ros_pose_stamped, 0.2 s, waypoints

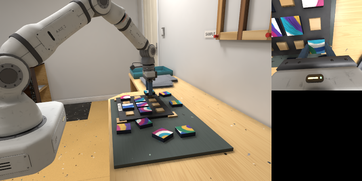R 594 371 858, 0 0 -100, 7 100 0, 53. Base. Camera 311 -566 1156, 21 94 -28, 97 -23 -6
pose: {position: {x: 0.5938, y: 0.3709, z: 0.8584}, orientation: {x: 0.037, y: 0.999, z: 0.002, w: 0.001}}
gripper: {position: 0.0532}
base: {forward: 0.0000, left: 0.0000, turn_left: 0.000}

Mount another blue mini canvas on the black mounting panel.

pose: {position: {x: 0.5948, y: 0.3712, z: 0.8464}, orientation: {x: 0.035, y: 0.999, z: 0.001, w: 0.001}}
gripper: {position: 0.0452}
